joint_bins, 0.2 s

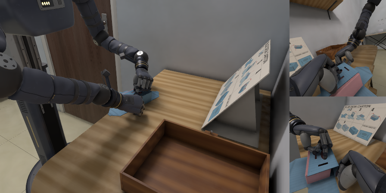R joints 54 31 -109 95 -15 -21 120, 422 31 11, -14 53 -84, 91 41 11, 0, tips 21 44 80, 17 47 124, 7 44 74, -10 40 66, -22 39 60. L joints -3 28 -20 96 93 -47 -54, 407 80 51, -3 -61 -79, -63 63 -46, 0, tips 21 -44 81, 17 -49 125, 6 -43 74, -10 -40 66, -22 -39 60. Torso joints 781. Base. Camera 698 -604 478, -30 81 -51, 94 34 0

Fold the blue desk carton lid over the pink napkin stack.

128 128 128 128 128 128 128 0 128 128 128 128 129 128 128 128 128 128 128 128 128 128 128 128 128 128 128 128 128 128 0 128 129 128 128 128 128 128 128 128 128 128 128 128 128 128 128 128 128 128
